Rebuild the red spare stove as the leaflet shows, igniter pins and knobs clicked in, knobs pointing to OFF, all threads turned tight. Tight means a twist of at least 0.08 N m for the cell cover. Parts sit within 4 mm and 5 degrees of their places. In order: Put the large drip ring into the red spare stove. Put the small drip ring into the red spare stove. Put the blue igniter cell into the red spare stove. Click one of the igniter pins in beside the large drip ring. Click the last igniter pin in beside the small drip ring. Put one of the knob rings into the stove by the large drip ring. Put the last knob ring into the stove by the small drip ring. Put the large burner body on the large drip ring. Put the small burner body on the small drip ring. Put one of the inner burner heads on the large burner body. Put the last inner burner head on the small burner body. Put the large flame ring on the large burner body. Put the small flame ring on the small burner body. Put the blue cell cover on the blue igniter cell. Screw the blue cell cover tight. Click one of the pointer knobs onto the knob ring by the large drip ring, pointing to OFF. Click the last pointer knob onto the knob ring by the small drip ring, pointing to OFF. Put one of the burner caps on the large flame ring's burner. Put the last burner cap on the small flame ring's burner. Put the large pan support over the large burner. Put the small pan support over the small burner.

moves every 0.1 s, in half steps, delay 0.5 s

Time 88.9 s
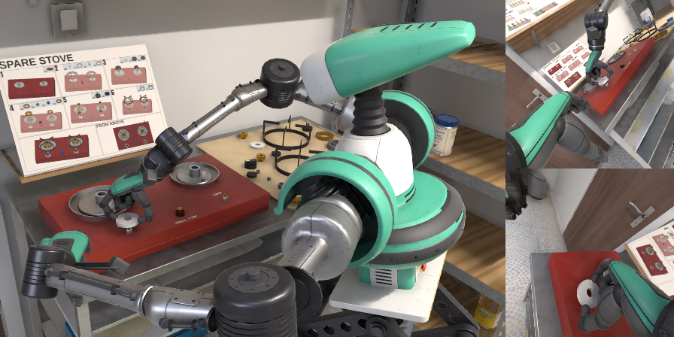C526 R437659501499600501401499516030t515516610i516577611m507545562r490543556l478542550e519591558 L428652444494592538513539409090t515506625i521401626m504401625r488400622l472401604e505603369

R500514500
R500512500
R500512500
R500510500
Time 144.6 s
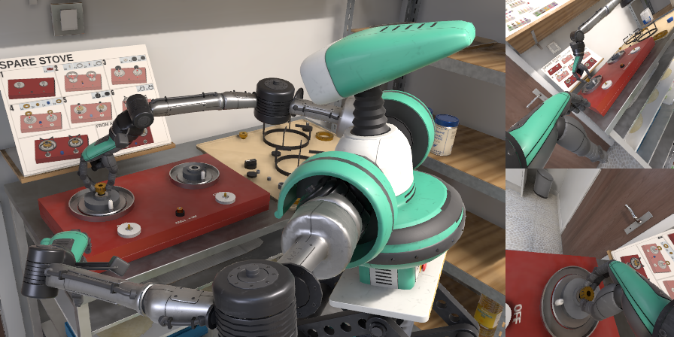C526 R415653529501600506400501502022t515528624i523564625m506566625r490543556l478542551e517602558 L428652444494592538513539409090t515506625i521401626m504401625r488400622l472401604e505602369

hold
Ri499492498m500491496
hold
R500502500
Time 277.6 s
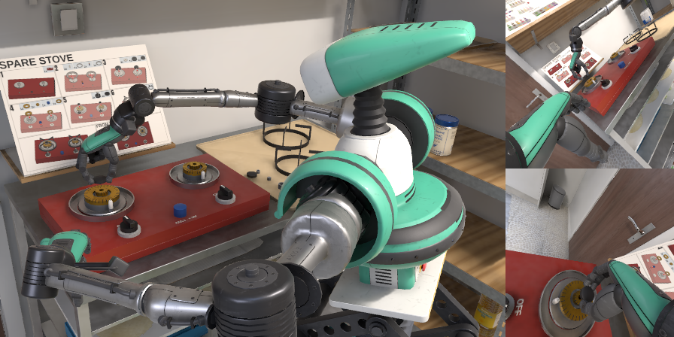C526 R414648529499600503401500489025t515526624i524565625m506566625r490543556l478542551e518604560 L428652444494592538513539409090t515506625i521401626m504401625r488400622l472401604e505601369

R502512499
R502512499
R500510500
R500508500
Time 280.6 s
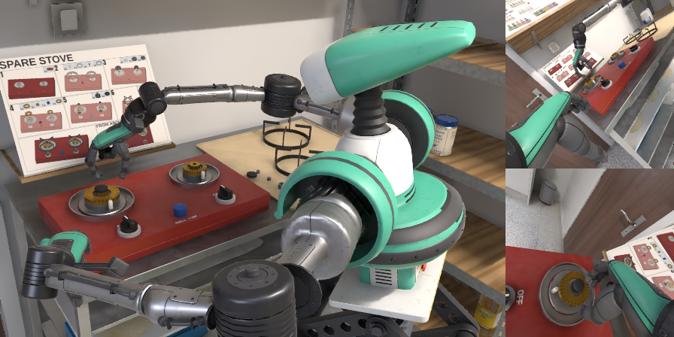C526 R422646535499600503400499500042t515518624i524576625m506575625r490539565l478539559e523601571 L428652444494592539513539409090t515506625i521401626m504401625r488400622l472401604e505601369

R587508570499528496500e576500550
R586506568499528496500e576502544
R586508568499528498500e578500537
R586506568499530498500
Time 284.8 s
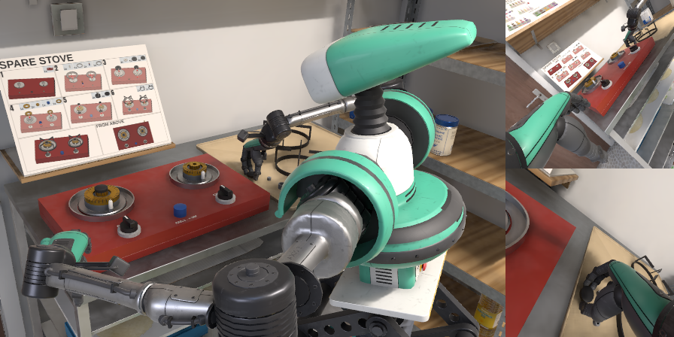C526 R508677603500600500452500588029t515524625i524566626m506568625r490540566l478539559e601611606 L428652444494592538513539409090t515506625i521401626m504401625r488400622l472401604e505601369

R502466499t500512497i500493498m500493497l500500498
R500466500t500513497r500500497l500500498
R500478500l500500498
Rt501514497m500493498r500501497l500501498
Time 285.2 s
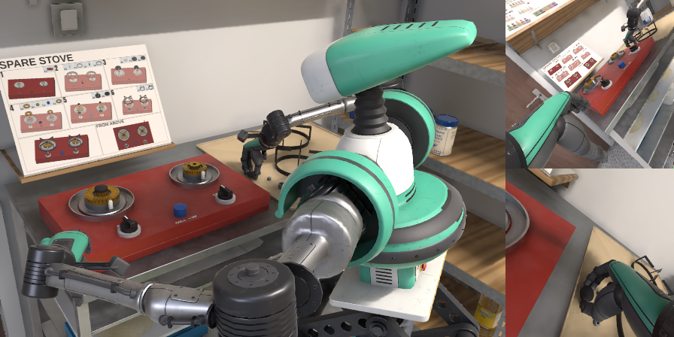C526 R508677603501600500452500588026t515526624i523567625m506567626r490540563l479539557e601611606 L428652444494592538513539409090t515506625i521401626m504401625r488400622l472401604e505601369

R500498500
Rl500501499
R497496499t501515496m500492497r499501499l500501499
R489482491e487486505
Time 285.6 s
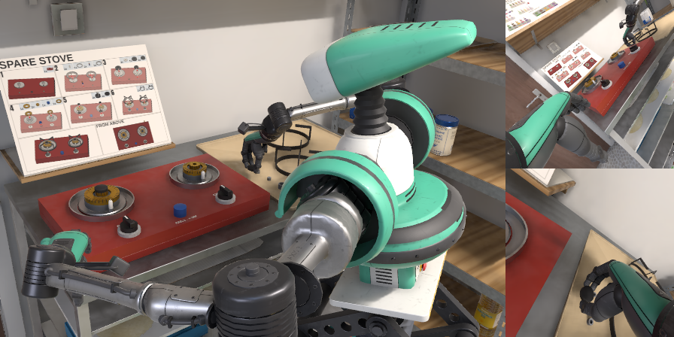C526 R508670603500600500452500588025t515526624i524566625m506566625r490540560l479539554e602610605 L428652444494592538513539409090t515506625i521401626m504401625r488400622l472401604e505601369

R476464481t501516496r499501499l500501499e470484506
R457452468r500501499
R443452456m500491497r500502499
R431450447i498493498
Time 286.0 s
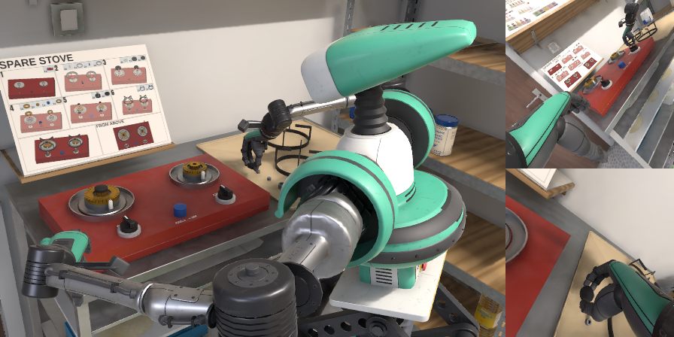C526 R508669603500600500452500588025t515526624i524566625m506566625r491541557l479540552e602609605 L428652444494592538513539409090t515506625i521401626m504401625r488400622l472401604e505601369

R426450443501500497500t501517495
R424448439
R424450439e402472480
R422454440500498500500e406472473
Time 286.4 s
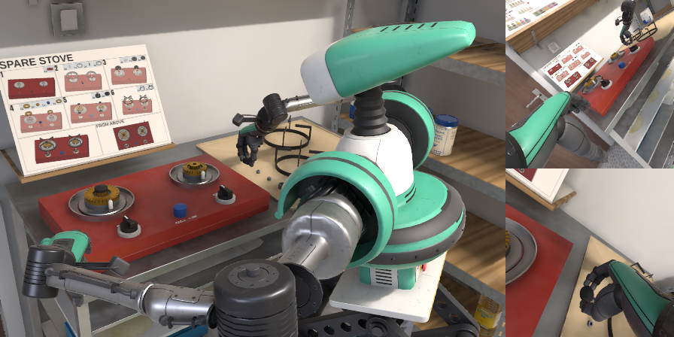C526 R503663599500600500452500588025t515527624i524566625m506566625r490542556l478542551e595607607 L428652444494592538513539409090t515506625i521401626m504401625r488400622l472401604e505602369

R425460441e410474465
R436480448
R448502459
R471522476
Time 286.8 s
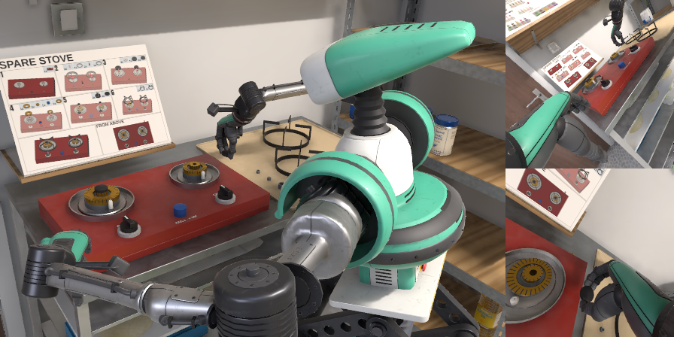C526 R487652587502600501453500588025t515527624i523566625m506566625r490543556l478542551e574602606 L428652444494592538513539409090t515506625i521401626m504401625r488400622l472401604e505602369

R489528491
R500520500
hold
hold
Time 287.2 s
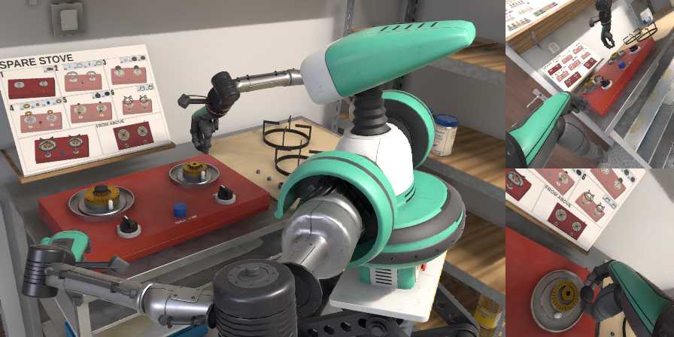C526 R471644574502600501452500588025t515527624i523566625m506566625r490543556l478542551e554597599 L428652444494592538513539409090t515506625i521401626m504401625r488400622l472401604e505601369

R500498500502500499500
Ri500493498m500490496
hold
R502500499
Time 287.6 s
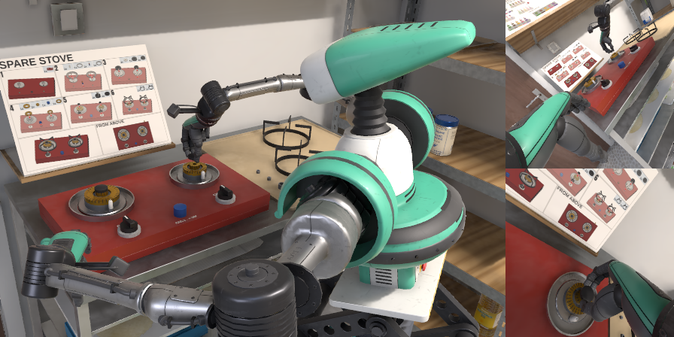C526 R467649571502600501452500588025t515527624i523566625m506566625r490543556l478542551e549599596 L428652444494592538513539409090t515506625i521401626m504401625r488400622l472401604e505601369

R502504499504500499500
R503506501505500496500
R500506500503500497500
R500506500
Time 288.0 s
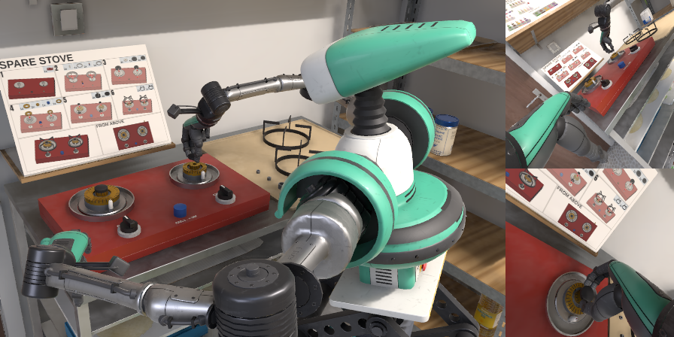C526 R467649571502600502452499588024t515527624i524566625m506566625r490543556l478542551e549599596 L428652444494592538513539409090t515506625i521401626m504401625r488400622l472401604e505601369

R500508500
R502508499
R502508499
R500508500
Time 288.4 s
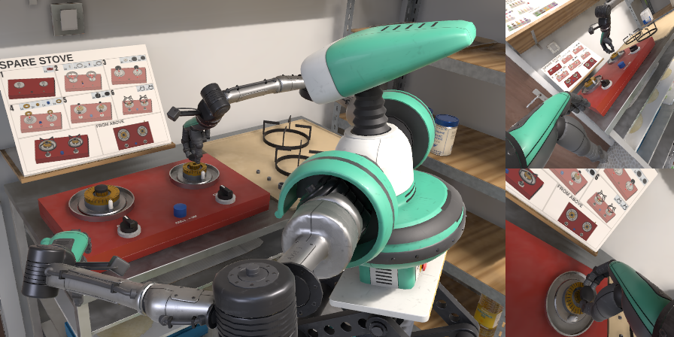C526 R467650571503600504452498588024t515527624i525566625m507566625r490543556l478542551e549599596 L428652444494592538513539409090t515506625i521401626m504401625r488400622l472401604e505601369

hold
hold
hold
R500504500
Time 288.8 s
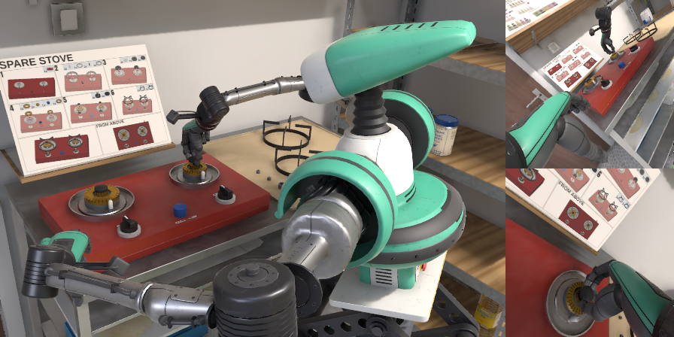C526 R467651571504600504452498588024t515527624i525566625m507566625r490543556l478542551e548600596 L428652444494592538513539409090t515506625i521401626m504401625r488400622l472401604e505601369

R500508500t501513497i499496499m499492497
Rt500504499i500499500m500497499
Rt500499500i500501500m500501500
Rt500499500i500501500
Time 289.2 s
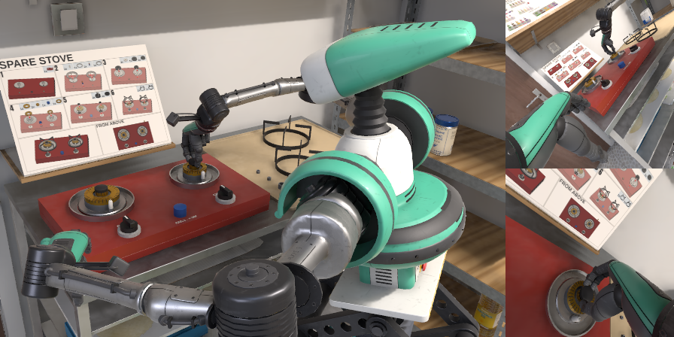C526 R467652571504600504452498588024t515527624i525566625m507566625r490543556l478542551e548601596 L428652444494592538513539409090t515506625i521401626m504401625r488400622l472401604e505601369

Rt500498500i500502500m500502500
Rt500498500i500502500m500502500
Rt500495500i500505500m500506500r500499501l500499501
Rt500495500i500506500m500506500r500500503
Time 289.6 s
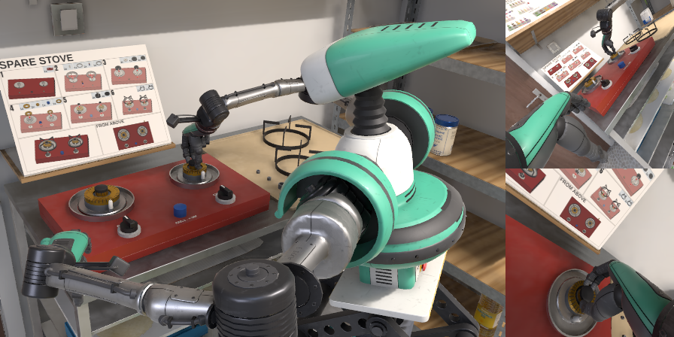C526 R467653571504600504452498588026t515526624i525567625m506567625r490543556l478542551e548601596 L428652444494592538513539409090t515506625i521401626m504401625r488400622l472401604e505601369

Ri499505500r500499504l501498505
Rr500498507l501499504
R502498499
R502486499r500500503l501499503
R500470500r500500502e499480496
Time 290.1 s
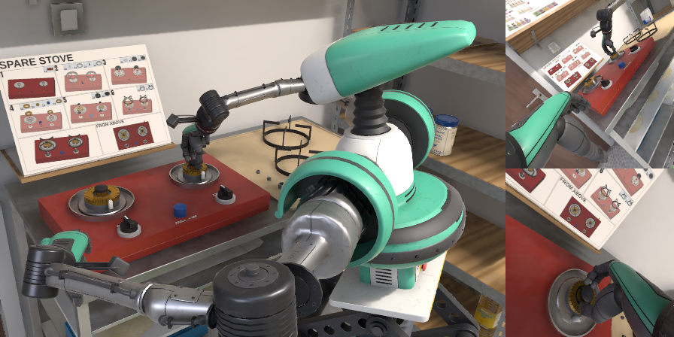C526 R467654571504600504452498588035t515522624i525571625m506572625r490543556l478541551e548601596 L428652444494592538513539409090t515506625i521401626m504401625r488400622l472401604e505601369

R500460500r500500502l500499502
R502458499l500500502
R502472499r500499501
R500488500
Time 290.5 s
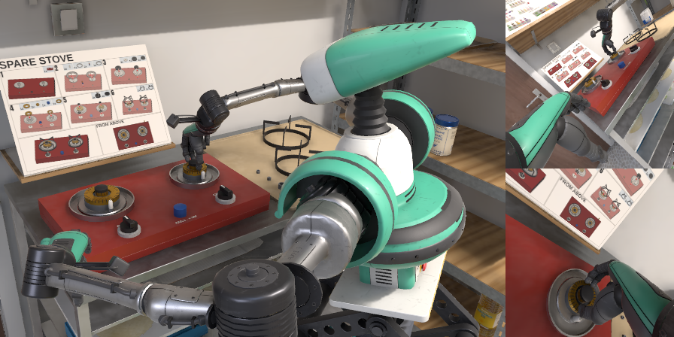C526 R467653571504600504452498588041t515519624i524575625m506575625r490541563l479540556e548601596 L428652444494592538513539409090t515506625i521401626m504401625r488400622l472401604e505601369

hold
hold
hold
Rt500497500i499505501m500496498
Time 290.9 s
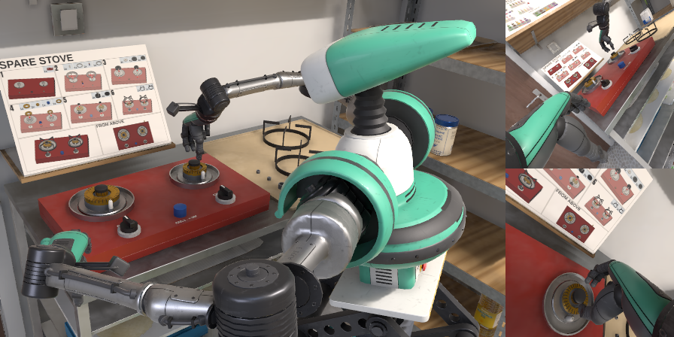C526 R467645571504600504452498588041t515519624i524575625m506575625r490541565l479539559e549597596 L428652444494592539513539409090t515506625i521401626m504401625r488400622l472401604e505601369

Rt500487502i497515502m499483487
Rt500477500i495524500m499470468
Rt500476499i494522498m500476459
Rt500482497i494515497m501488466
Rm501498485
Rm500499494
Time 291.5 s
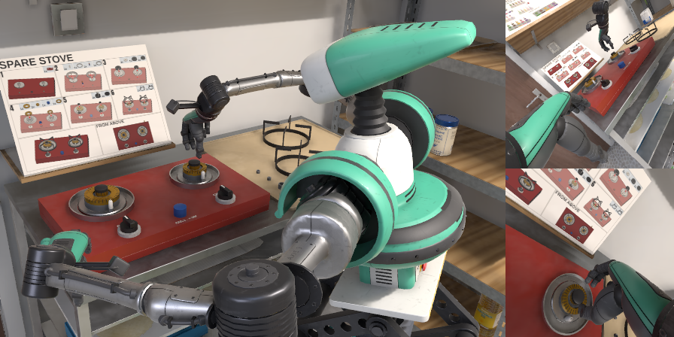C526 R467645571504600504452498588042t515518624i524576626m506574625r490540566l479539559e549597595 L428652444494592538513539409090t515506625i521401626m504401625r488400622l472401604e505601369

Rm500500496
Rm500500497
hold
R503494503t500509501i500496501
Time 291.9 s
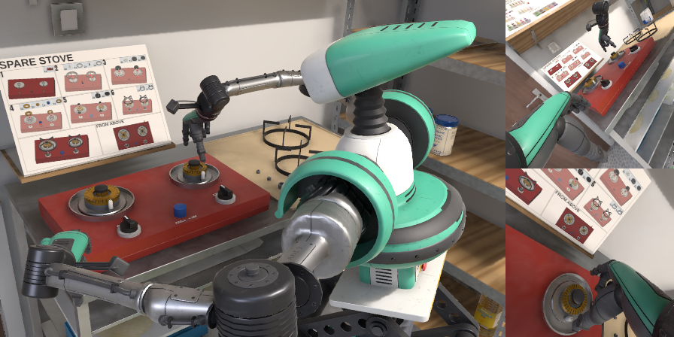C526 R467645571504600504452498588067t515492624i517603625m506544582r490540566l479539559e549597595 L428652444494592538513539409090t515506625i521401626m504401625r488400622l472401604e505601369

R510480511503496501500t500510501i500491501
R521468525503490501500t500508501i500489501
R539472546503486503500t500506500i500494499
R555482564503484503500t500504501i500505499
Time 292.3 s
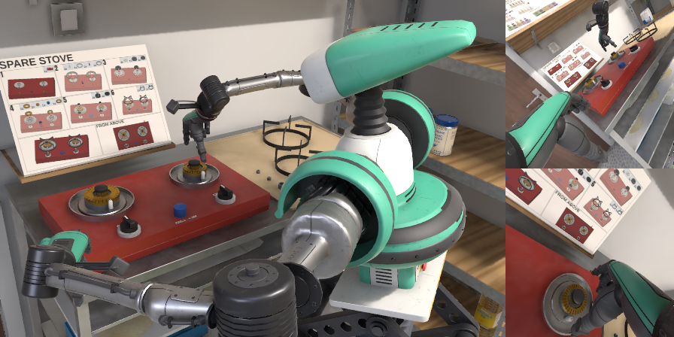C526 R467645571504600504452498588070t515488623i515604624m506543575r490540566l479539559e549597595 L428652444494592538513539409090t515506625i521401626m504401625r488400622l472401604e505601369

R564492576503482503500t500502500i500507499e606510538
R568500581506482504500t500502500i500499499e616514530
R568506582506482504500i500498499e619522521
R568504582504482505500i500497500e621526509
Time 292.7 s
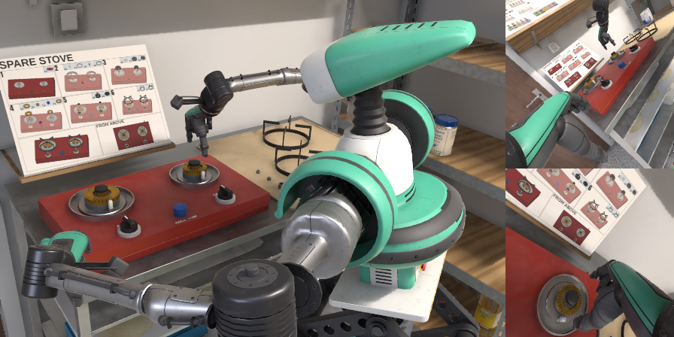C526 R469641574503600506449497586056t515498624i515593627m506543575r490540566l479539559e552596597 L428652444494592539513539409090t515506625i521401626m504401625r488400622l472401604e505601369

R570508582504482505500t500504500i500498500e622530499
R570506582504480505500t500510500i500491501m500500498r500500498l500501499
R568508582504480505500t500499500i500498500m500500499r500501500l500500501
R568506582504482505500t500496500m500500501r500500501l500500501
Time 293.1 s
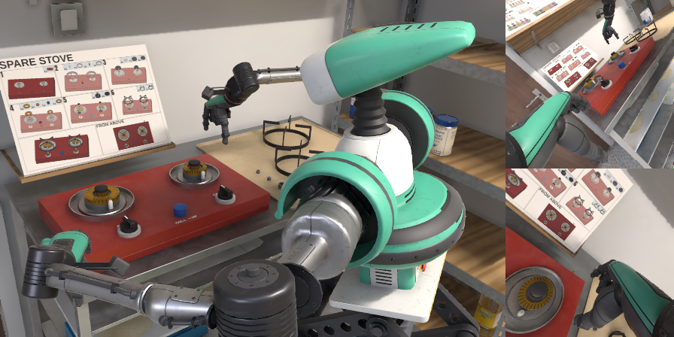C526 R482639590499600509438493578053t515501624i515595626m506543575r490540566l479539559e575598605 L428652444494592539513539409090t515506625i521401626m504401625r488400622l472401604e505602369

R570506582502482506500t500495500m500500501r500500501
R570506582502482506500
R568508582504482505500e568520464
R568508581504480505500e554520467
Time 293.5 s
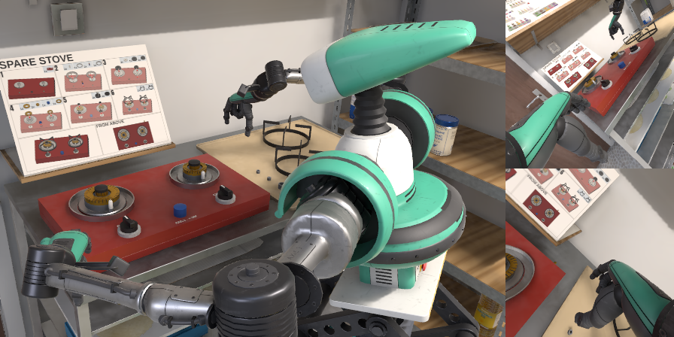C526 R497640608494599511428488568045t515506624i515590626m506543574r490540565l479539559e601604605 L428652444494592539513539409090t515506625i521401626m504401625r488400622l472401604e505601369

R568506581503480508500e541518471
R568506581503482508500e531514475
R570508582502482506500e520512483
R570508582502480506500
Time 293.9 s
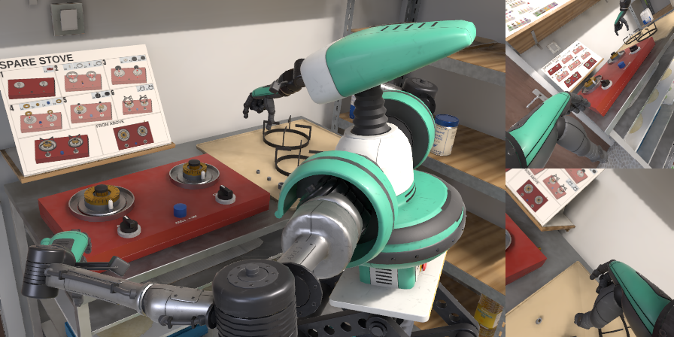C526 R512642626488599512419484557049t515503625i515590626m506543574r490540566l478539560e622609598 L428652444494592539513539409090t515506625i521401626m504401625r488400622l472401604e505601369

R568508581502480506500
R568512581502482506500
R564514577502482506500
R561522572502482506500
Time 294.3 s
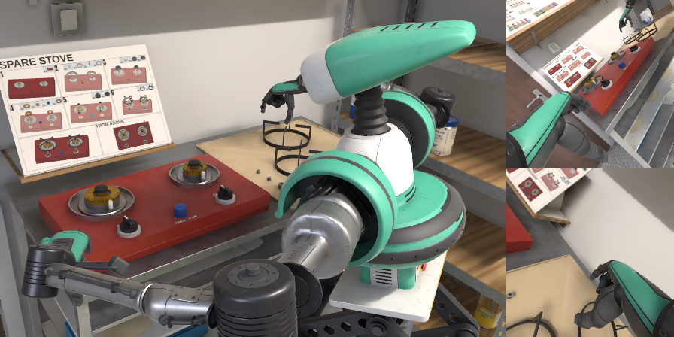C526 R526644643482598511413479544049t515503625i515590626m506543574r490540566l478539560e631613591 L428652444494592539513539409090t515506625i521401626m504401625r488400622l472401604e505601369

R550530559501484504500
R536534543503488503500
R518534523503492501500
R508528510
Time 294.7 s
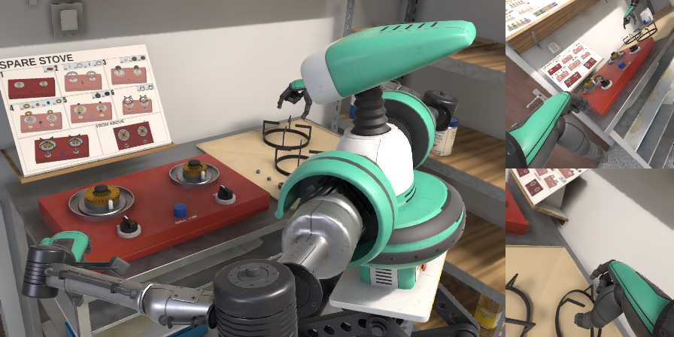C526 R541646661476597509409474531049t515503625i515590626m506543574r490540566l478539560e632614591 L428652444494592539513539409090t515506625i521401626m504401625r488400622l472401604e505601369

R503516501
hold
hold
hold
